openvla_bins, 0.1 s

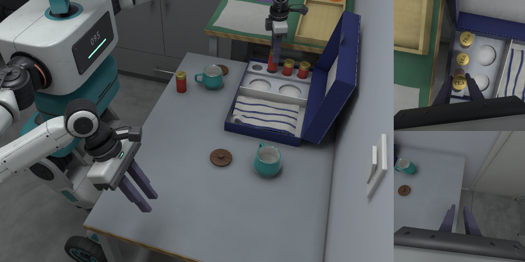R -112 160 854, 41 72 56, -31 69 -65, 26. L 303 -292 1451, 6 69 72, 0 72 -69, 39. Base. Camera 945, -1 -69 -72

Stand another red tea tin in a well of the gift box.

128 128 128 128 128 128 51 128 129 129 128 128 128 0 128 128 128
